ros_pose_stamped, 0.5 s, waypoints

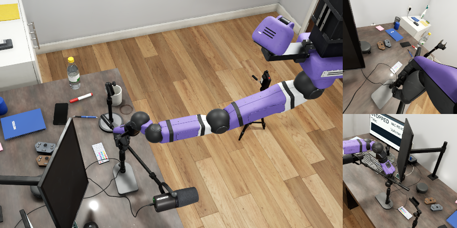R 722 -61 1046, 7 26 -96, 46 -86 -20, 13, tips 15 25 121, 15 70 123, 6 36 86, -9 31 78, -18 32 70. Base. Camera 777 885 2415, -17 -62 -77, -98 18 7
pose: {position: {x: 0.7219, y: -0.0613, z: 1.0455}, orientation: {x: -0.964, y: -0.231, z: -0.063, w: 0.120}}
gripper: {position: 0.0130}
thumb: {thumb_x: 0.0146, thumb_y: 0.0252, thumb_z: 0.1214}
index: {index_x: 0.0152, index_y: 0.0703, index_z: 0.1231}
middle: {middle_x: 0.0064, middle_y: 0.0361, middle_z: 0.0864}
ring: {ring_x: -0.0085, ring_y: 0.0314, ring_z: 0.0782}
little: {little_x: -0.0182, little_y: 0.0321, little_z: 0.0703}
base: {forward: 0.0000, left: 0.0000, turn_left: 0.000}

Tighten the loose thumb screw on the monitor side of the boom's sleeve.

pose: {position: {x: 0.7221, y: -0.0614, z: 1.0455}, orientation: {x: -0.964, y: -0.231, z: -0.063, w: 0.119}}
gripper: {position: 0.0000}
thumb: {thumb_x: 0.0162, thumb_y: 0.0381, thumb_z: 0.1186}
index: {index_x: 0.0172, index_y: 0.0548, index_z: 0.1207}
middle: {middle_x: 0.0064, middle_y: 0.0351, middle_z: 0.0839}
ring: {ring_x: -0.0086, ring_y: 0.0309, ring_z: 0.0757}
little: {little_x: -0.0172, little_y: 0.0316, little_z: 0.0688}
base: {forward: 0.0000, left: -0.0003, turn_left: 0.000}
